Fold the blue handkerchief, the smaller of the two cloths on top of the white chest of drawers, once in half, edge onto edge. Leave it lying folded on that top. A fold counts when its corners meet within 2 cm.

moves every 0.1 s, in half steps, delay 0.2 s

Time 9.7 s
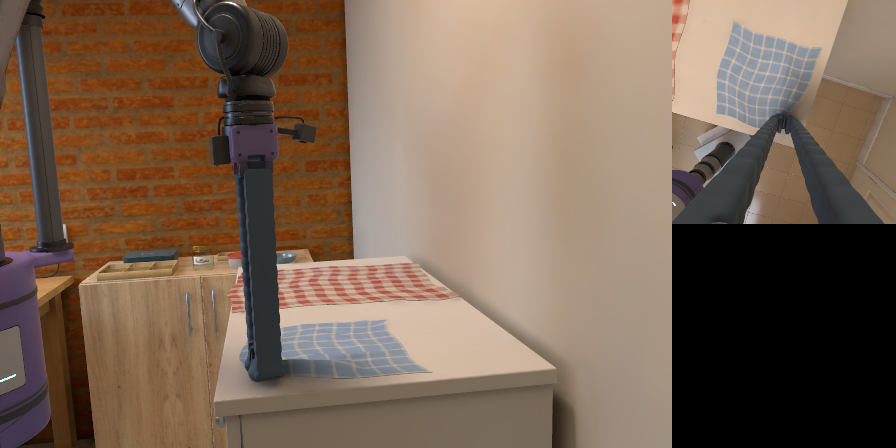C508 R473574431500600500531500405002e401396466

hold
hold
hold
R498484510499502499500
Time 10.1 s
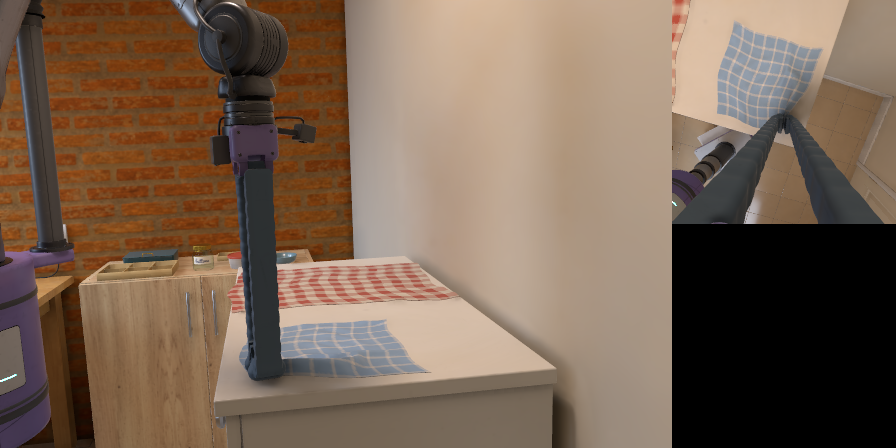C508 R473574431500600500531500405002e401395466

R496464520500506500500
R494442532500508500500
R495430542500508500500
R493430555501510501500
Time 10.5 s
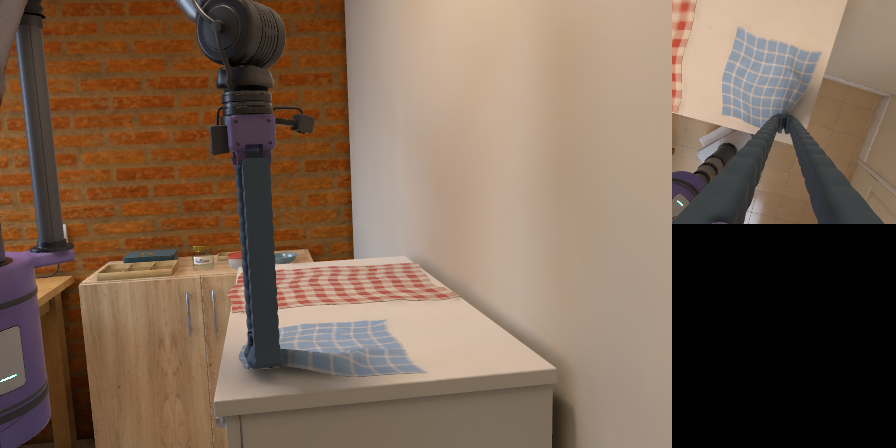C508 R473567435501600500527500404002e397391470

R492436563501510501500
R492450572501510501500
R491462577503510500500
R487478581504510502500
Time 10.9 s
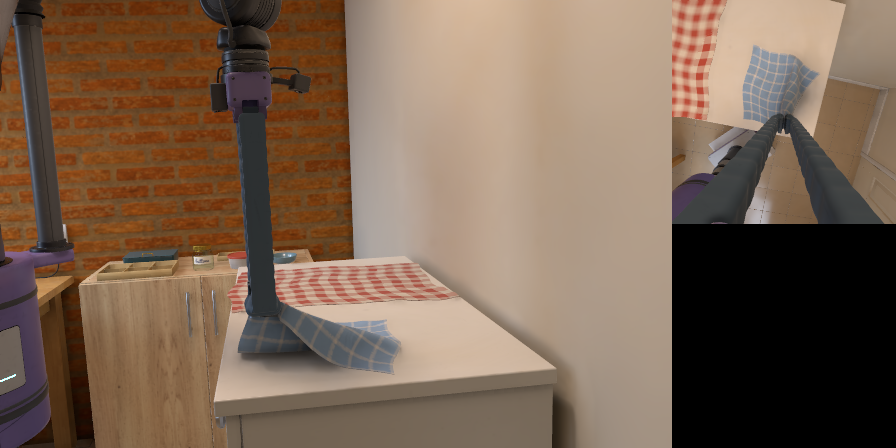C508 R471554448501600499520499402002e389384480

R484492581504510502500
R486502566503508500500
R489504548503506500500
R494502524
